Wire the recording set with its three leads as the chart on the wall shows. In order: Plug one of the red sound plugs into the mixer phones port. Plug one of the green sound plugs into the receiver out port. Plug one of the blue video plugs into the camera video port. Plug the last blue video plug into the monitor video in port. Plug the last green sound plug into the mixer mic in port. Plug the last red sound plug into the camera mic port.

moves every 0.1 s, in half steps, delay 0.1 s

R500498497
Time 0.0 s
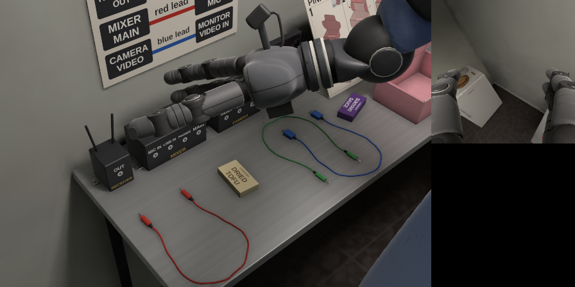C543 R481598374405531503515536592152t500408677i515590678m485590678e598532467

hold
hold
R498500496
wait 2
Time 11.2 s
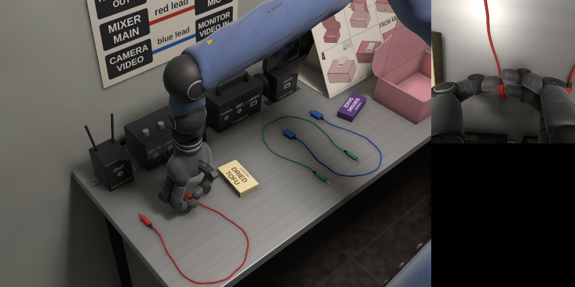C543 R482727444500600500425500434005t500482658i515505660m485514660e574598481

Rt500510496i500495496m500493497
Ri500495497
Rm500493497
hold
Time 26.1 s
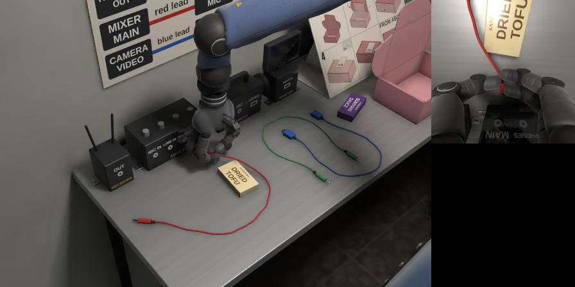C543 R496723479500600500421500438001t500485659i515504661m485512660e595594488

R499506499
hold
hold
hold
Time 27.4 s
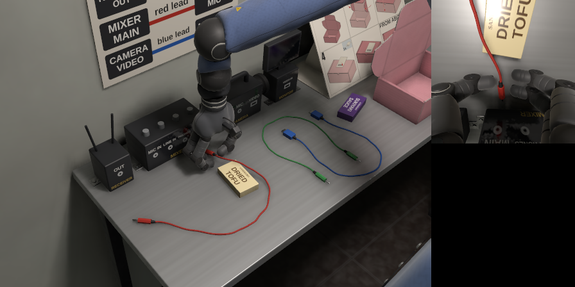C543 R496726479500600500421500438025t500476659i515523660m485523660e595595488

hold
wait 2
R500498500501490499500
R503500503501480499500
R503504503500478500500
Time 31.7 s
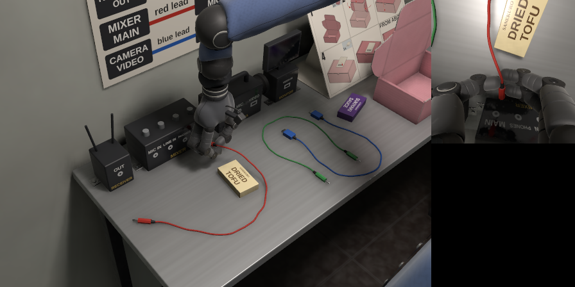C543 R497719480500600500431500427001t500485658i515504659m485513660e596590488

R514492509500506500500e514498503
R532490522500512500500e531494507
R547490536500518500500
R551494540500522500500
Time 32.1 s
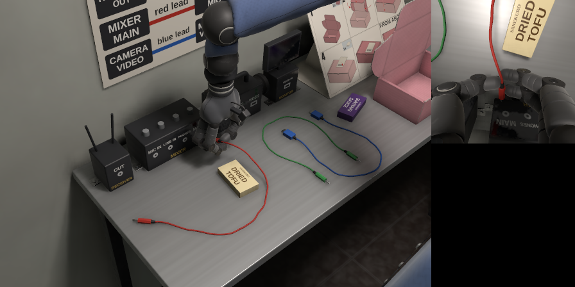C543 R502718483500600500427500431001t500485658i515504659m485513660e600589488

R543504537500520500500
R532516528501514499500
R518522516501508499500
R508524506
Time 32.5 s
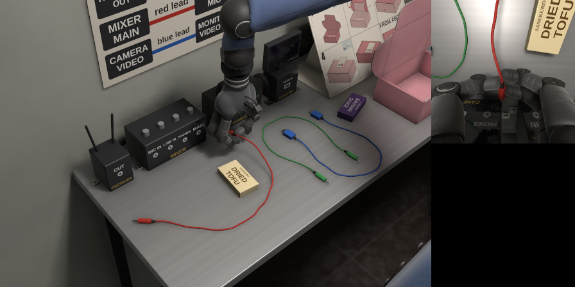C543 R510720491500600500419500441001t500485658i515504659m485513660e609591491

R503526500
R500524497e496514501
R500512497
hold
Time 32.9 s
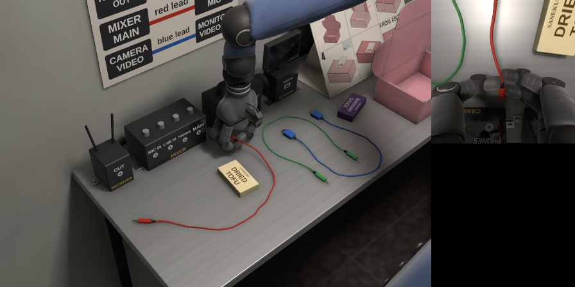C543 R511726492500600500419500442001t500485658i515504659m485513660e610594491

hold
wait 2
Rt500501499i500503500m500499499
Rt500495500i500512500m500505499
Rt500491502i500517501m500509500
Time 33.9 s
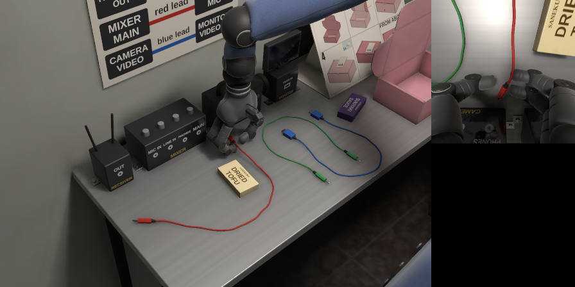C543 R511726492500600500419500442023t500476660i515522660m485522660e609594491

hold
hold
hold
R497496497500504500500
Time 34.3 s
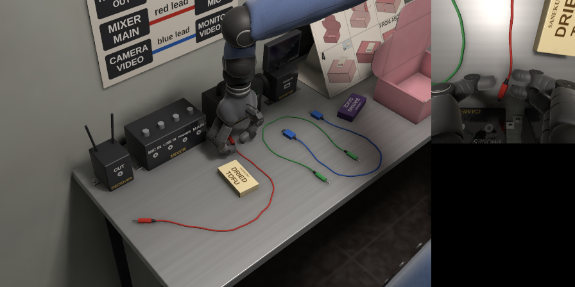C543 R511726492500600500419500442024t500476659i515523660m485523660e609594491

R496490496500512500500
R496482496500522500500
R495478494500530500500
R493482496500534500500
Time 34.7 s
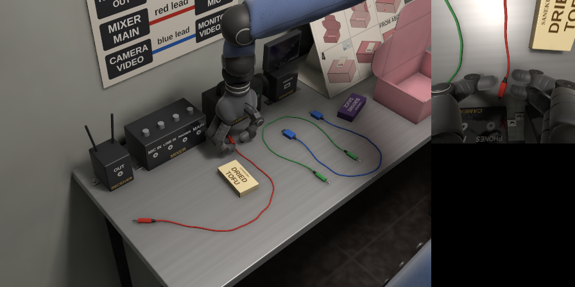C543 R510724491500600500414500449024t500476659i515523660m485523660e610594491

R493498496500526500500
R496516496500514500500
R499526496
R500524497e496516501
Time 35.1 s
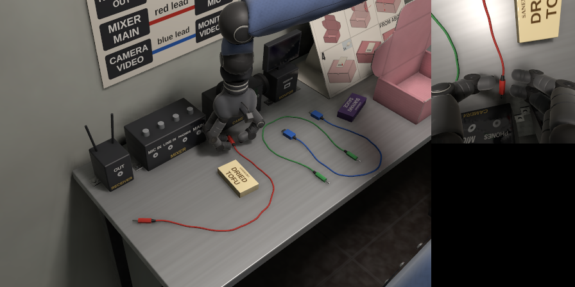C543 R509724491500600500406500466024t500476659i515523660m485523660e610597491

R500514497e494508500
hold
hold
hold
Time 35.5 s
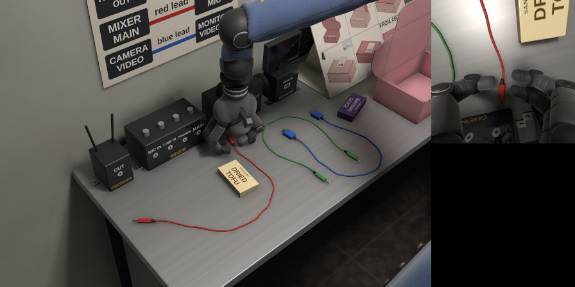C543 R509727491500600500406500467023t500476658i515522660m485522660e609598491

Rt500506501i500496501m500496501
hold
Ri500496501m500496501
Rt500503500i500495500m500495500
Ri500495500m500495500
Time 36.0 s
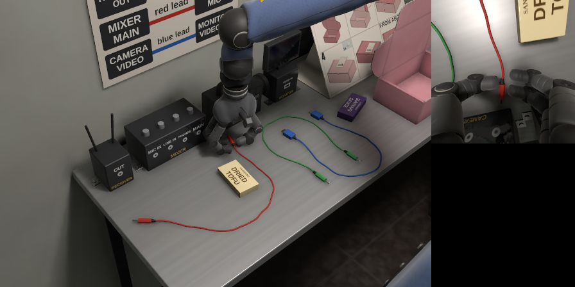C543 R509727491500600500406500467014t500482658i515519660m485519660e609598491

Rt500502500i500495500m500495500
Rt500502501i500496501m500496501
Rt500503501i500496501m500496501
Rt500498501i500496501m500501501
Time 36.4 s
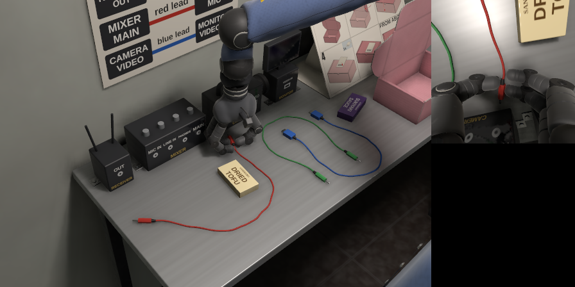C543 R509727491500600500406500467007t500484658i515513659m485514659e609598491

Ri500495500
Ri500495500
hold
Ri500496501
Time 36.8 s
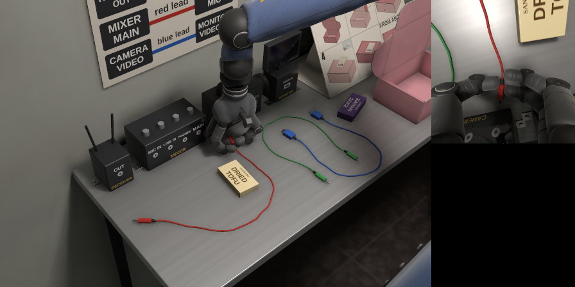C543 R509727491500600500406500467005t500483658i515509659m485513659e609598491

Ri500496501
Ri500496501
Rt500502500i500500499m500499500
Rt500506498i500498498m500496498
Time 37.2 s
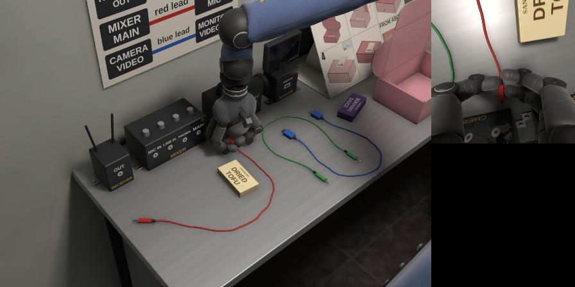C543 R509727491500600500406500467004t500483658i515505660m485513659e609598491

Rt500509496i500496497m500494497
Ri500495497m500493497
hold
Ri500495498
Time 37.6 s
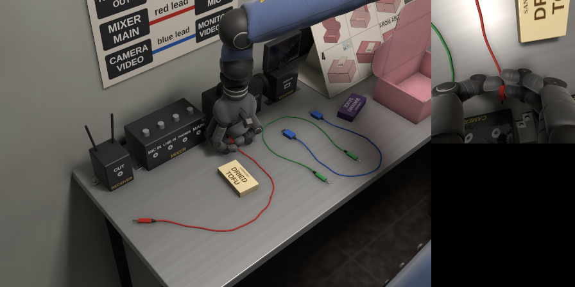C543 R509727491500600500406500467001t500486657i515505658m485513659e609598491

Rm500494498
hold
R502492496
R502476496
R500462497t500506498m500494498
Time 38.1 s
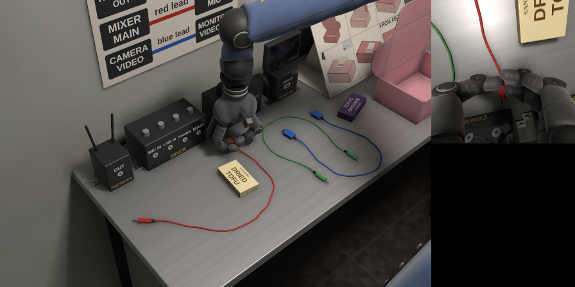C543 R509726491500600500406500467001t500486657i515505659m485513659e609598491

R499456499t500503499i500497499m500496499
R500466497i500498499
R500482497t500503499i500497499
hold
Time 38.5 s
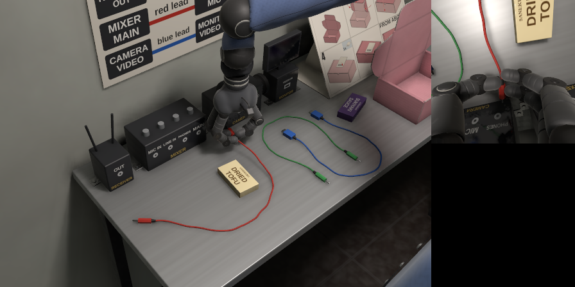C543 R510719491500600500406500466001t500486658i515506660m485513660e611594491

hold
hold
R486490483500492500500
R473484468500484500500
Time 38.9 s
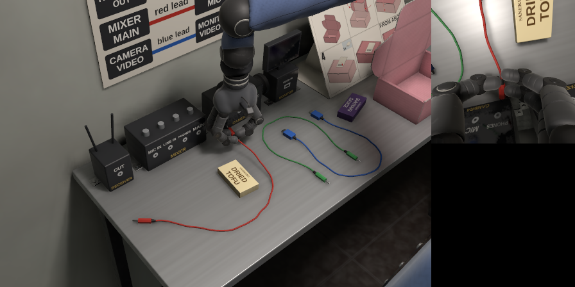C543 R509719491500600500406500466001t500485658i515506660m485513660e611594491

R455486460503478500500e455486490
R446492460504474502500e448488488
R449498466506476503500
R461502476506482503500
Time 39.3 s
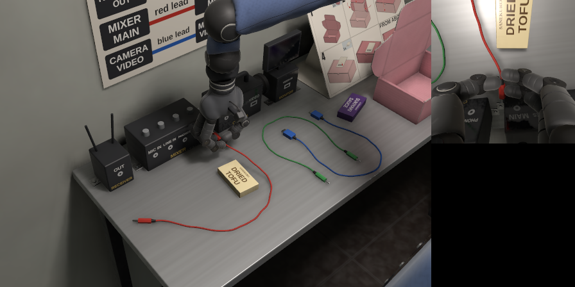C543 R499716483499600502413500450001t500485658i515506660m485513660e602591489

R479500487503490503500
hold
hold
R499498496
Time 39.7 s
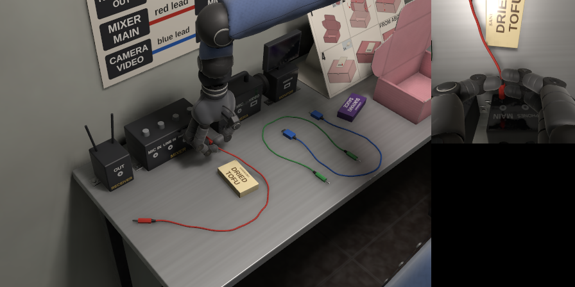C543 R496717481497600503417500445001t500485658i515506660m485513660e598591488

hold
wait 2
R499498499
hold
hold
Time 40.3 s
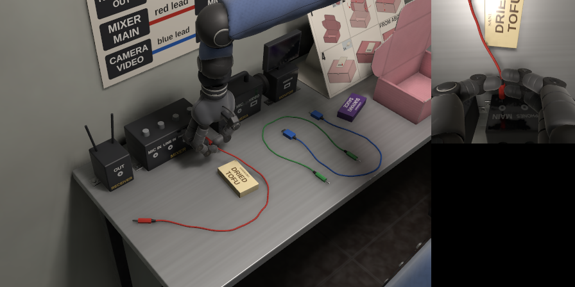C543 R495717481497600503417500445001t500485658i515506661m485513660e597591488

hold
R496490501
R493484504503500500500
R493488504
R494498503
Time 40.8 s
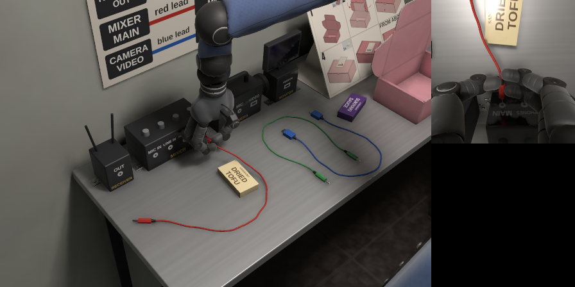C543 R495716482497600504417500445001t500485658i515506661m485513660e597590488

R494502503
R497502503
R497504503
R496504501
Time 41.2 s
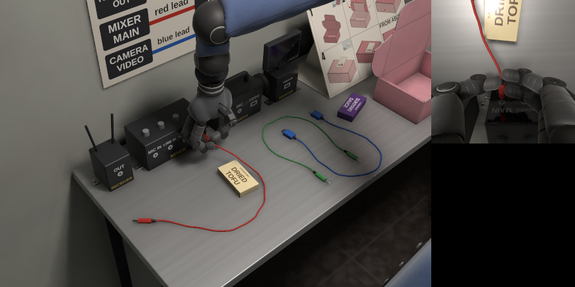C543 R494716483497600504417500445001t500485658i515506661m485513660e596590488

R496502501
R496498501
R497496503
R497496503
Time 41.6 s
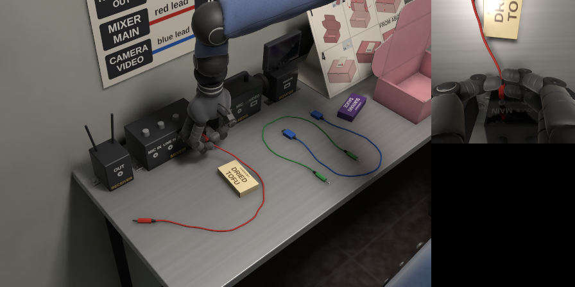C543 R493717484497600504417500445001t500485658i515506661m485513660e595591488

Rt500504498i500496497
Rt500505498i500495497m500495498
R497498500t500506497
Rt500507497i500494496m500494497
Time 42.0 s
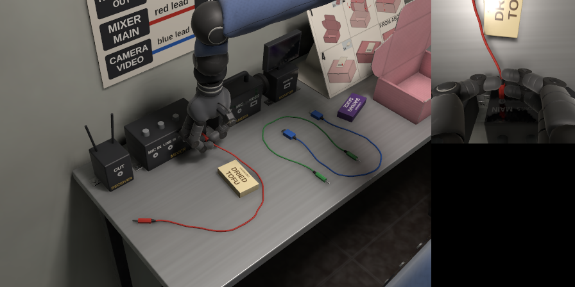C543 R493717484497600505417500445001t500485658i515506661m485513660e595591488

Rt500509496i500492495m500492496
Rt500513492i500488492m500488493
Rt500515491i500487491m500486493
R496496504
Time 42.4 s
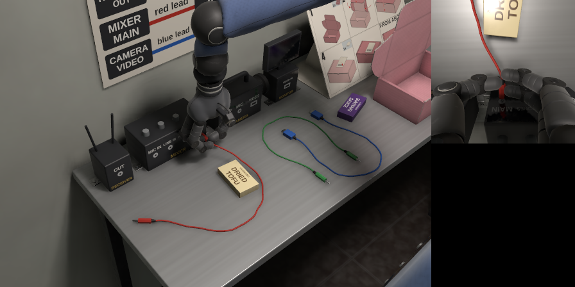C543 R493717484497600505417500445000t500487658i515505660m485513660e595591488

R491496508
R490496510i500488492
R491496511m500486493
R488496514
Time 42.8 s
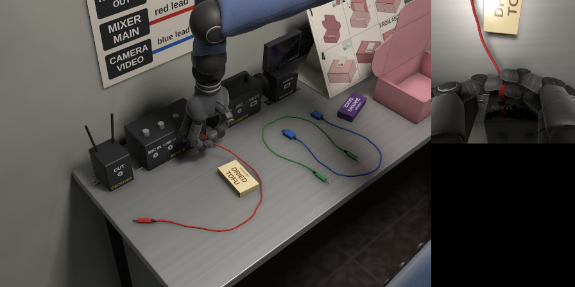C543 R492717485497600504417500445000t500487658i515504660m485512660e595591488

R487496515
hold
hold
R497496503e496498498
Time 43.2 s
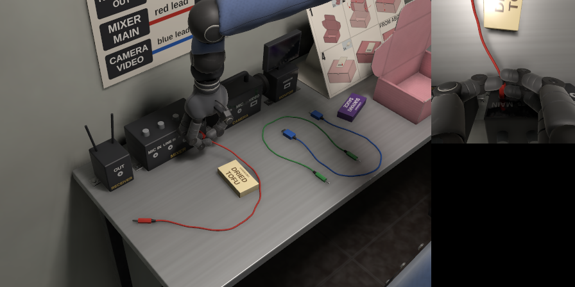C543 R491717486497600504417500445000t500487658i515504660m485512660e594592487

R502496496e503496500
R503496494
R502496496
hold
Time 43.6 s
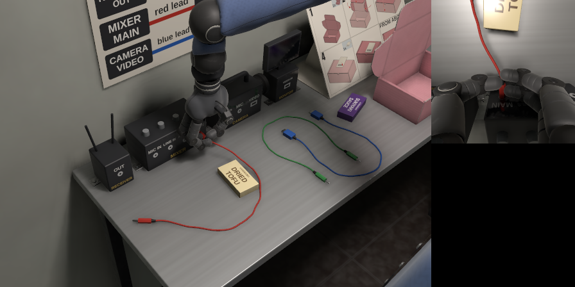C543 R491717486497600505417500445000t500487658i515504660m485512660e594591487

hold
hold
Ri500488492
Rt500509494i500495495m500491495
Rt500498500i500508499m500502499
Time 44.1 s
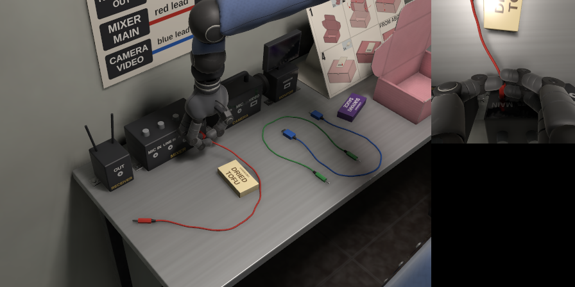C543 R491717486497600505417500445000t500487658i515504660m485512660e594591487

Rt500489502i500517500m500509500
Rt500488503i500517500m500510500
Rt500490501i500513501m500509501
Rt500497499i500505500m500504500
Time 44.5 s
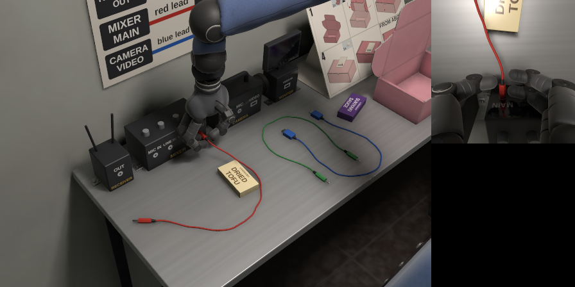C543 R492717486497600504417500445021t500477660i515520660m485521660e595591487

Ri500501500m500501500
hold
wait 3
R503476492
R510454485
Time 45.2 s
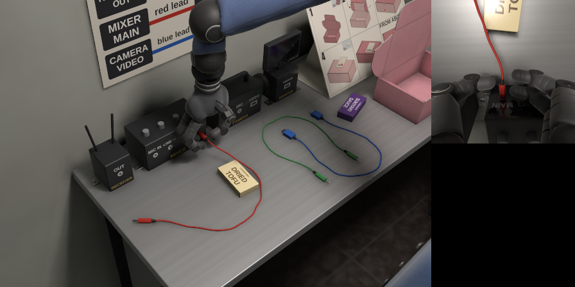C543 R492716486497600504417500445025t500476658i515523660m485523660e594591487

R526438473504494499500
R542434463511484498500e528444495
R552448471523468495500
R557468482533454491500
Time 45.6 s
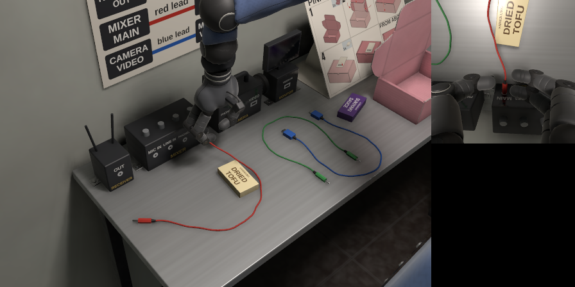C543 R499704480497599511422504438025t500476658i515523660m485523660e600582487

R558482492537446490500
R558486498540444490500
R561488498540446490500e512460489
R561488495540446490500e516464491
